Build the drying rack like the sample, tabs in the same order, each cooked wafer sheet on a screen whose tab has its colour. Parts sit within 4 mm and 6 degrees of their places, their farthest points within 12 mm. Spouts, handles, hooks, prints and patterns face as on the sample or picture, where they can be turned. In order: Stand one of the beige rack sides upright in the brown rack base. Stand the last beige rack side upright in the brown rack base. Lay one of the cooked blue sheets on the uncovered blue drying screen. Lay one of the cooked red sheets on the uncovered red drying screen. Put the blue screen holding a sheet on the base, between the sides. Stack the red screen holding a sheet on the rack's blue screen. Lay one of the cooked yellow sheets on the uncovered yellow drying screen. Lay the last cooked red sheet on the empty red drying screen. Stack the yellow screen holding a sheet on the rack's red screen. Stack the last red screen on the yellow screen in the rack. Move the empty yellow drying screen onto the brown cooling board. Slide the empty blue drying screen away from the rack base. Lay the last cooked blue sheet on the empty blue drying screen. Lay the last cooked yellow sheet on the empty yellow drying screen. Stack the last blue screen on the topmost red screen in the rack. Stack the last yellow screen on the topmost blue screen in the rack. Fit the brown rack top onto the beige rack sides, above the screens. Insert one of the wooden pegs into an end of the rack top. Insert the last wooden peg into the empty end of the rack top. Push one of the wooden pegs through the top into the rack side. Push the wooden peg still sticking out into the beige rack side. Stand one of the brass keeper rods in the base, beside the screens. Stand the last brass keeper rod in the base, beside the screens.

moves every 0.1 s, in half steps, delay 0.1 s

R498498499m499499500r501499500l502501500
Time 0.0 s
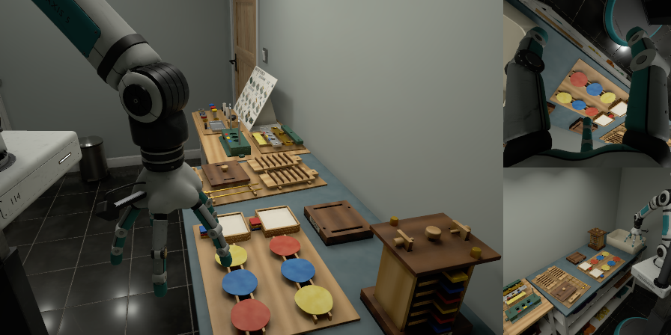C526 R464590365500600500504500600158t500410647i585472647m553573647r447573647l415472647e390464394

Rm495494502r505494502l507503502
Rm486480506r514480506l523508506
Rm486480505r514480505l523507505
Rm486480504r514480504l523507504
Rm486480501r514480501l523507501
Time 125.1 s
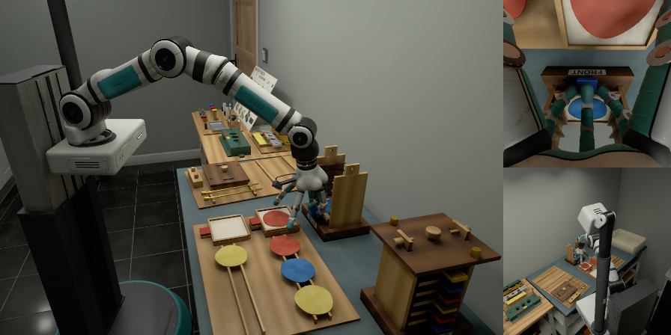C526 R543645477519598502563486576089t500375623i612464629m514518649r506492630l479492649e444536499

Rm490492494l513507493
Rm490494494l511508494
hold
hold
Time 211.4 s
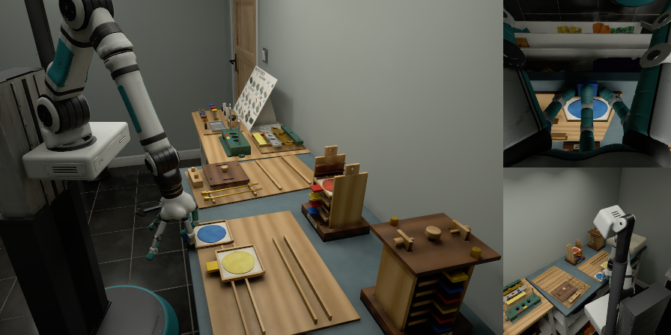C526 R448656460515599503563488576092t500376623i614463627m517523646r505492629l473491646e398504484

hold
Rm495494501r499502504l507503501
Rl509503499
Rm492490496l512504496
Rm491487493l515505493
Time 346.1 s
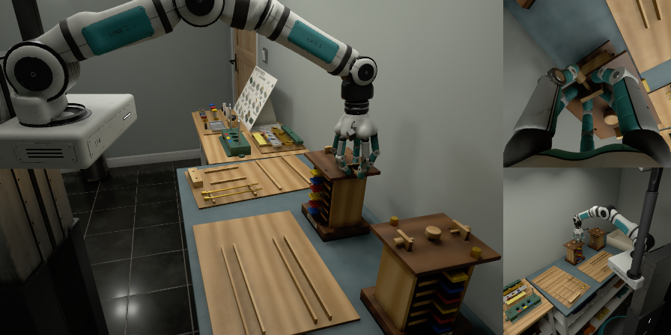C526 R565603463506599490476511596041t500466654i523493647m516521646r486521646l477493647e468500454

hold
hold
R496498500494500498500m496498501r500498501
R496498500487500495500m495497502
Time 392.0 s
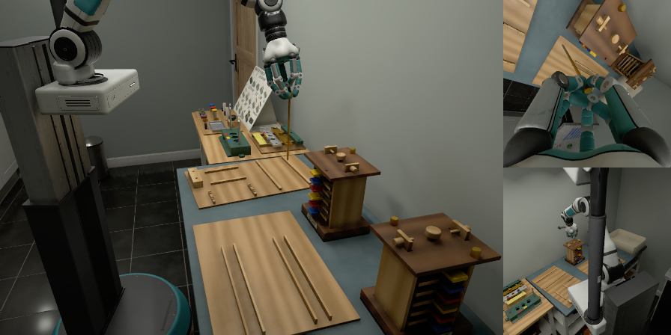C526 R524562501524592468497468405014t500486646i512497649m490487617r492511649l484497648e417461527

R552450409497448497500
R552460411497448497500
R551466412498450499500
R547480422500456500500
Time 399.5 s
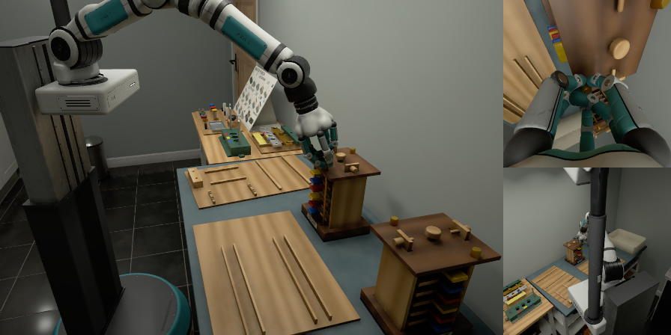C526 R547600467539592490558467426015t500484647i513496648m490487617r492511649l484496647e439493505

R497508501t500503498i487505493r510487492l504502499
R497508501t500504498i485505491r510485490l504499498
R498498499
hold
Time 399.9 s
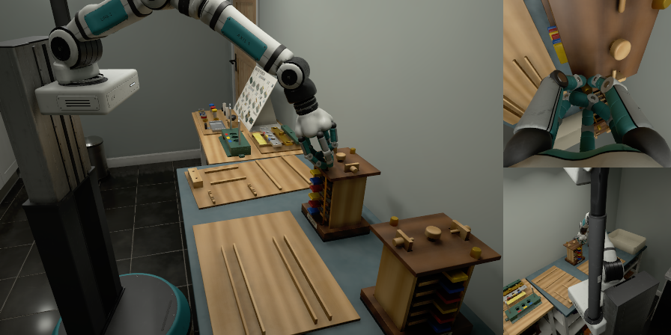C526 R548600468539591490558467426014t500484646i512498649m490487617r494511648l485498647e439494505

hold
R496498500t500500501i496499497r501497498l500497499
Rt500501501i495498496r501496496l501495498
R497498501t500502500i494498496r500497497l501494498
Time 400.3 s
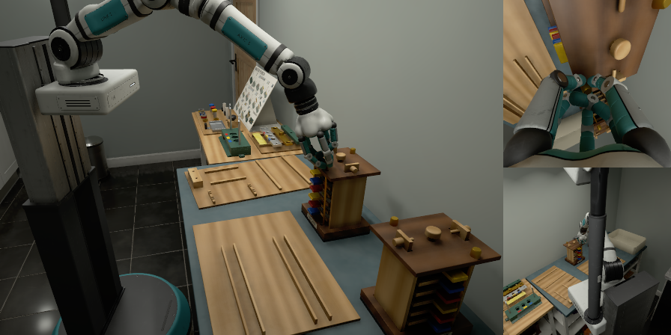C526 R547600467539592490558467426015t500483647i513497648m490487617r493510648l484496647e439494505

Rt500504499i491498494r501495496l502495498
R497498501t500506497i488499493r503492495l503498499
R498500499499498502500t500507495i487501493r506490493l503502500
R498502499
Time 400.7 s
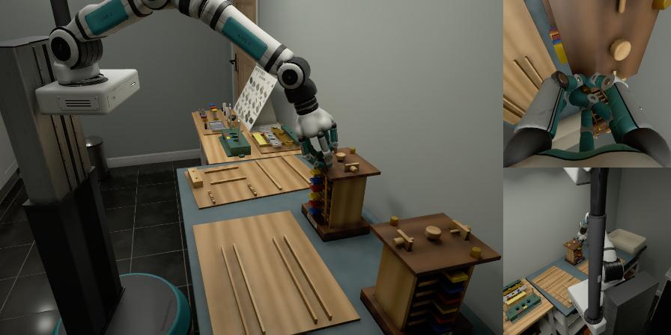C526 R548601468539592490558467426015t500484647i511495646m490487617r491510647l484491646e439494505

R498504499500500500500
R496506500t500500501i499504501r505496499l502507500
R496508500t500500501i498505501r507494499l503510499
R498496499i496507500r508493498l504512498
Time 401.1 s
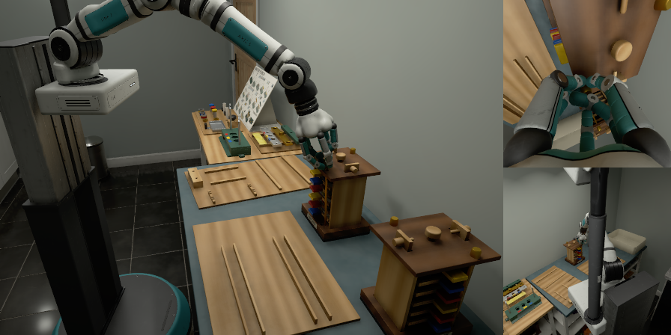C526 R547601468538592490559467426015t500484647i512496648m490487617r492512648l483494648e439495505

Rt500502500i494506498r507490496l505508497
Rt500503499i491504495r506488494l505501496
Rt500505497i491498494r503488493l501495499
hold
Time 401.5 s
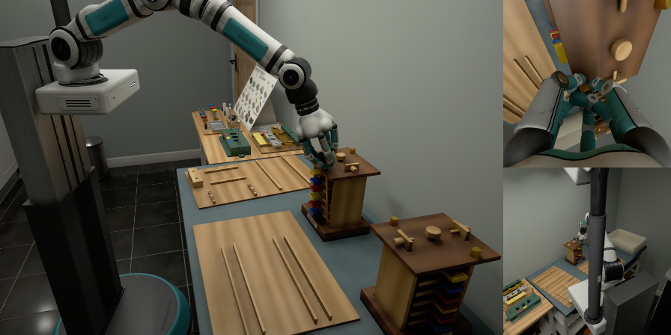C526 R548601467538592490559467426012t500482648i511502648m490487617r498508648l486501646e439494505

Rt500502498i499494499r495501499l499495501
Rt500505497i499491499r491505501l499496501
R493498502t500507496i499489499r490505501l499495501
R494500500t500509495i497489498r491505501
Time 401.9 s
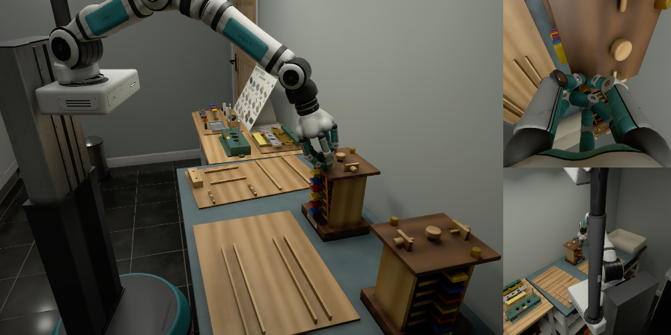C526 R548601468538592490559467426014t500483646i511495647m490487617r492509647l484495647e439494505

R496502499t500506497i496496498r498501500l500499500
R498504499t500501500i498502500r505497499l500502500
Rt500498501i499504500r508496499
Ri499504500r510495499
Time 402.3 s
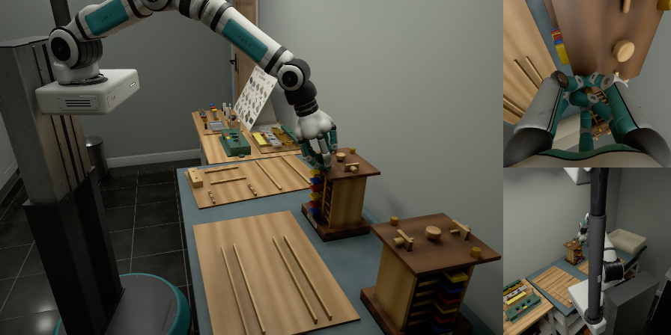C526 R547602467538592490559467426015t500486645i511493647m490487617r488512648l484494647e439495505

Rt500499501i497505499r511494498
Rt500499501i494508498r512493496
Ri491509496r513489492
R499500502i488510494r512487490
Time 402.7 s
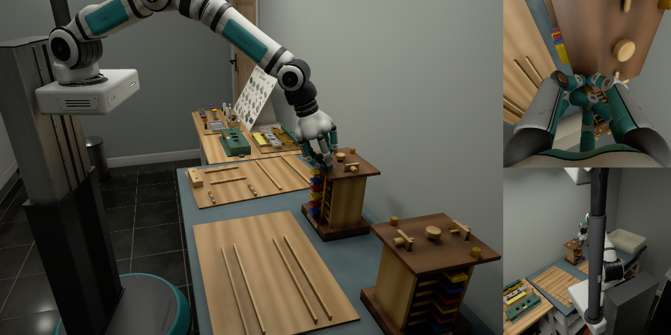C526 R547602467538592490559467426014t500484647i513497649m490487617r496511649l484495647e439495505

Rt500501499i487505492r503490493
Rt500503498i490500493r495492496
Rt500505497i497497498r496496498
Rt500507497i499494499r496498500
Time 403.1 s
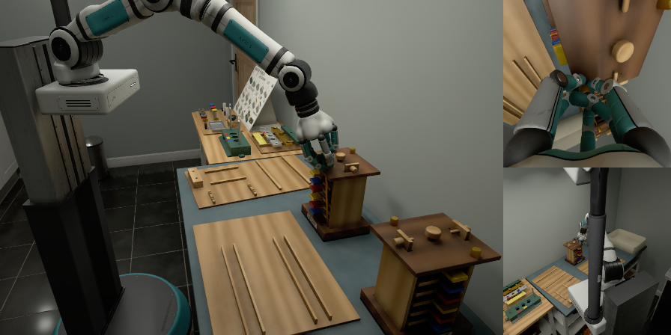C526 R548602467538592490559467426012t500483647i509502646m490487617r497508646l484495647e440495505

Rt500505496i509495501r493507501l498499500
Rt500503496i509495501r493508500
Rt500500497i510498500r494508501
R498496499t500496500i510499499m500500501r496509500
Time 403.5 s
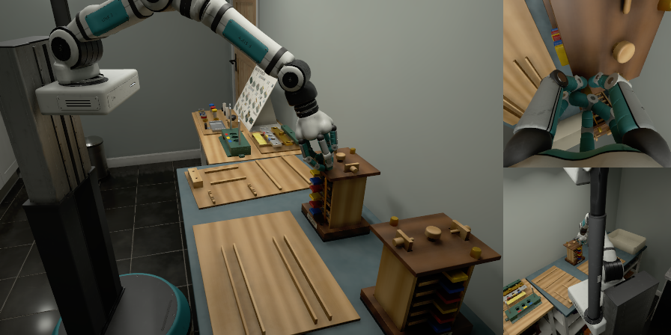C526 R547602468538592490559467426016t500486643i516497647m490486616r490514647l483494647e439495505

Rt500494503i504501499r498506499
Rt500496503i501500500r500501498
Rt500498503i498498501r500498500
Rt500500501m500500499r500497500
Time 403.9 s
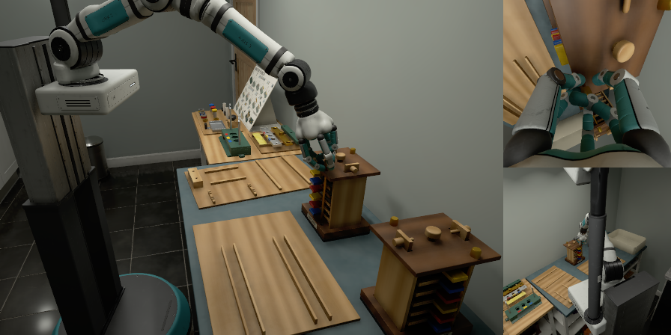C526 R548602467538592490559467426023t500481646i521497646m490487617r488520646l482494647e439495505

Ri498498500r500497501
Rt500501500i499499500
hold
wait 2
R496476500
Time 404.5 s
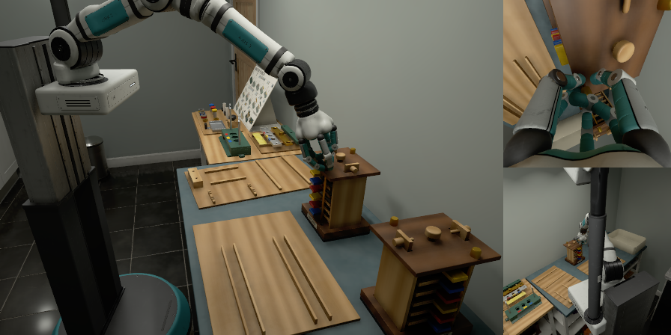C526 R548602467538592490559467426021t500482646i520494647m490486616r488517647l482494647e439495505

R494456500
R486444497
R482448497l501501499
R485466499
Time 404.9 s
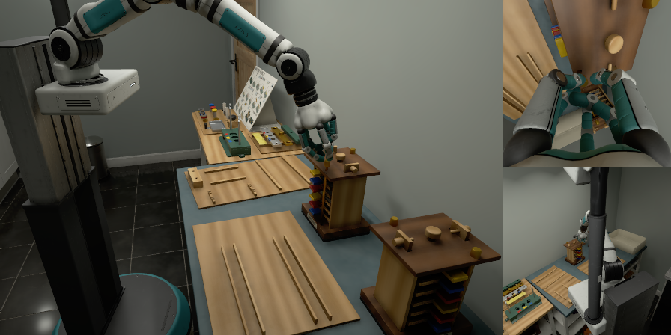C526 R547595467538592490559467426021t500482647i520494647m490486616r488517647l482494647e437490505

hold
hold
hold
R497500497500488500500
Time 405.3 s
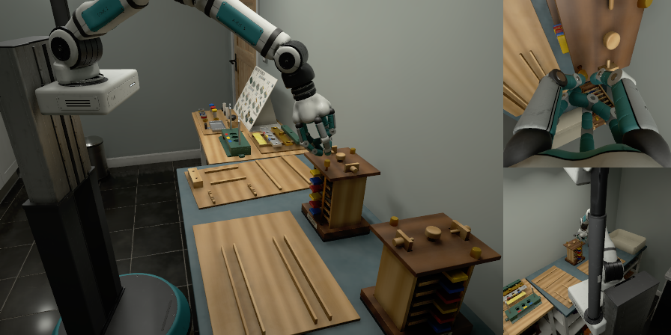C526 R545591467538592490559467426021t500482647i520494647m490486616r488517647l483495646e436487506

R497502497501476503500
R498504495501460503500
R501504496503446499500
R503500497504440495500
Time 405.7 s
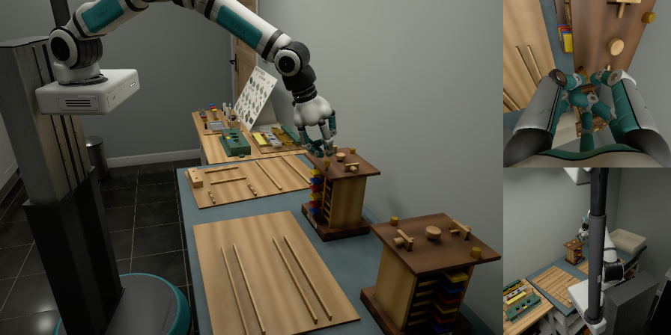C526 R545592467538592497571469437021t500482647i520494647m490486616r488517647l483495646e436489503

R505496498504440491500
R506492500502452488500
R504492500500466489500
R501494503500482494500
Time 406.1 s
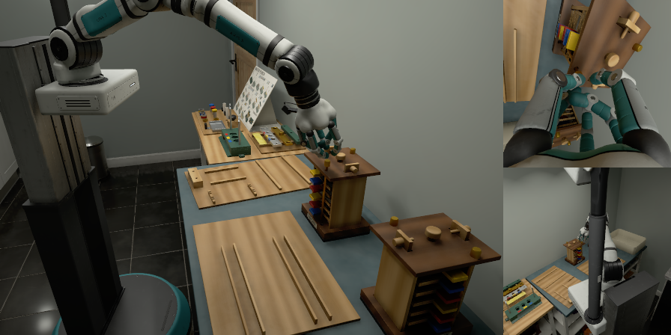C526 R547591467541590516589464472021t500482647i520494647m490486616r488517647l483495646e436495498

hold
hold
R498498499
R498498499500498500500
R497504497504490500500
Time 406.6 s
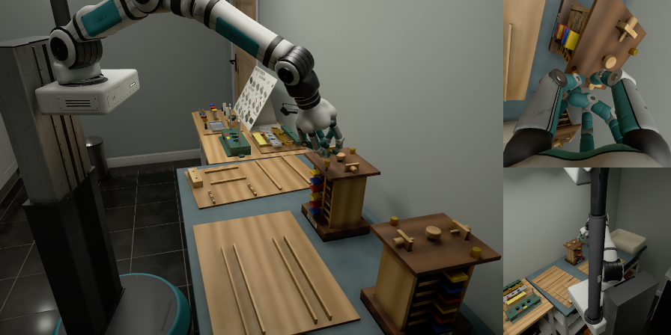C526 R547591467542589518590463477021t500482647i520494647m490486616r488517647l483495646e436496497

R498508495509484499500
R499516491511476498500
R499516491514472497500
R498516493513476499500
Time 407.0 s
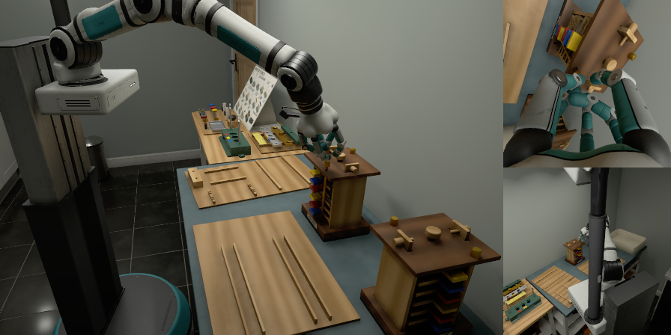C526 R547593466539588528592463485021t500482647i520494647m490486616r488517647l483495646e438503493

R498512495510482497500
R497514501505488498500
R497516503
R497518503
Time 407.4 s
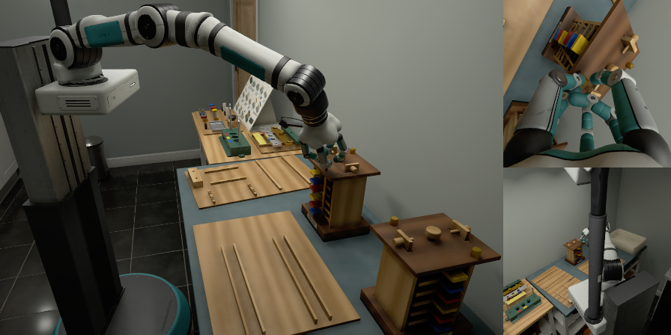C526 R548596465536585539593463495021t500482647i520494647m490486616r488517647l483495646e440516489

R497516503
R497510503
hold
hold
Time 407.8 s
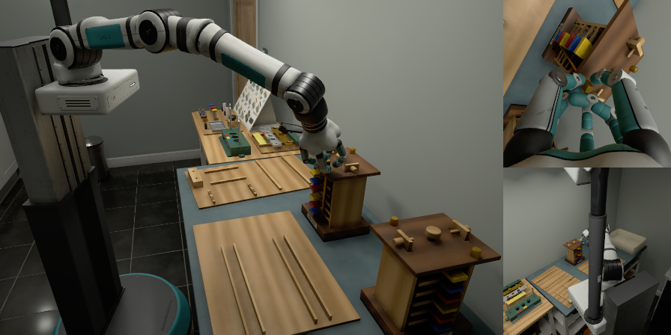C526 R547600465535585540593463496021t500482647i520494647m490486616r488517647l483495646e440518489

hold
Rt500502500i490503500r506492499l502500500
hold
hold
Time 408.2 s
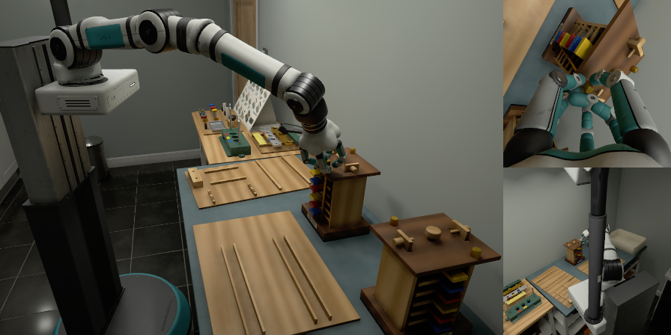C526 R547601465535585540593463496020t500482647i518495647m490486616r489515647l483495646e440518489

Rt500502500i490502498r503496500
Rt500503499i487503496r504495499
Ri485503494r506492498
Rt500504498i482505490r508490495
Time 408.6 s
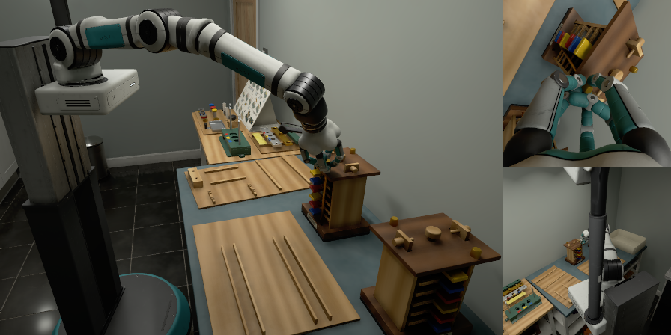C526 R547600466535585540593463496015t500484647i513496650m490486616r492511649l485495646e440518489

Rt500504498i482505489r510488493
Rt500505497i483505490r512487490l500500501
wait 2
R497496501498500499500
R497492501
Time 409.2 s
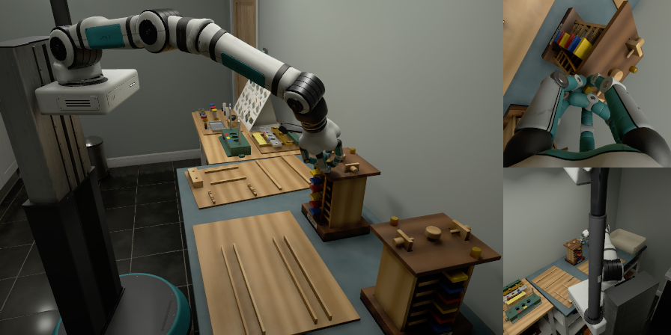C526 R547600466535585540593463496014t500484646i512495649m490486616r492510649l484495647e440518489

R497492501496500500500
R497492503494500500500
R497492503492500499500
R496494505492500499500
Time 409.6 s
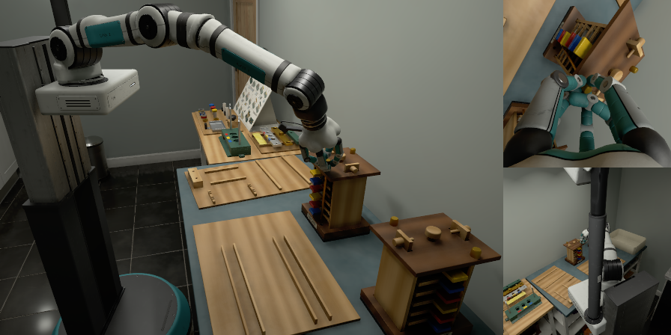C526 R547600466535586537593463497014t500484646i512495649m490486616r492509649l484495648e440515490

R498494506491500501500
R499494504493502502500
R499494504494502500500
R497494503494500500500
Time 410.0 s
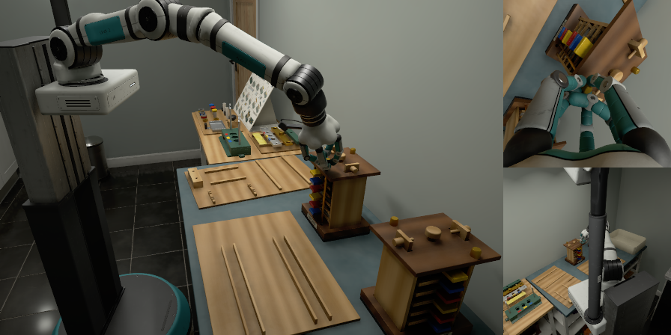C526 R547599466535588532593463499014t500484646i512495649m490486616r492510649l484495648e440511492

R497496503494500500500t500499501i497503496r503499497l502501498
R497496503t500500501i498503497r502501498l502501497
R497496503498500499500i498504496r503502497l503502497
Rt500502499i494505494r505498495l503501497
